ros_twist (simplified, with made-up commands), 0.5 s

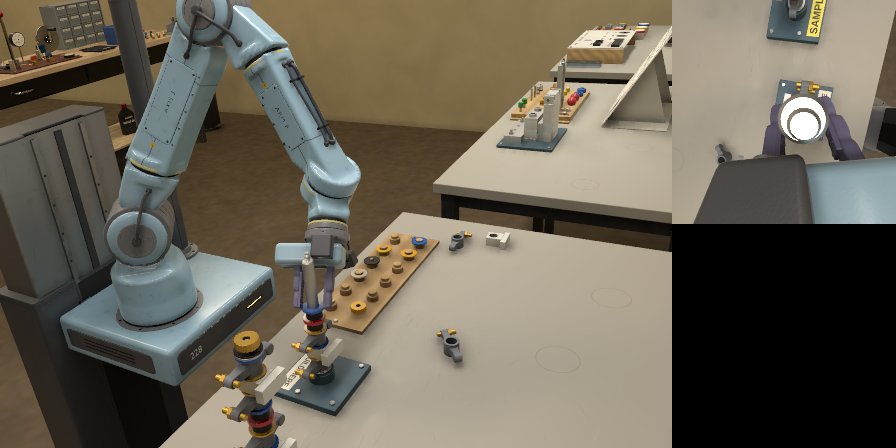R 465 -31 157, 22 -63 -74, -94 -34 0, 34. Base. Camera 911 -698 666, -47 77 -43, 87 49 -9

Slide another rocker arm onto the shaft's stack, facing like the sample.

twist: {linear: {x: 0.004, y: 0.003, z: -0.001}, angular: {x: 0.00, y: 0.00, z: 0.00}}
gripper: {position: 0.049}
cmd_vel: {linear: {x: 0.000, y: 0.000}, angular: {z: 0.000}}
